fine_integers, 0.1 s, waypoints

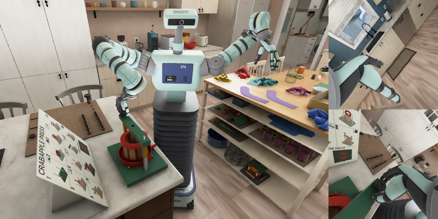R 422 -260 214, 0 0 -100, -68 -73 0, 42, tips 13 12 105, 18 67 106, 3 67 105. L 311 392 422, 0 0 -100, -91 -42 0, 81, tips 13 10 103, 18 -89 104, 3 -90 105. Base. Camera 1145 -37 644, -87 -3 -49, -4 100 1
42178,-25972,21449,29216,-11518,-68,4228,1252,1168,10468,1779,6654,10570,339,6657,10525,31139,39170,42247,26419,-16928,11,8060,1271,1031,10332,1783,-8903,10426,343,-8953,10525,0,0,0

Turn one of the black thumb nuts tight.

42178,-25967,21405,30483,-7568,7,4210,1271,1113,10468,1781,6645,10572,343,6635,10520,31138,39067,42284,26338,-17069,-7,8060,1271,1031,10332,1784,-8903,10426,343,-8953,10525,-2,-3,7
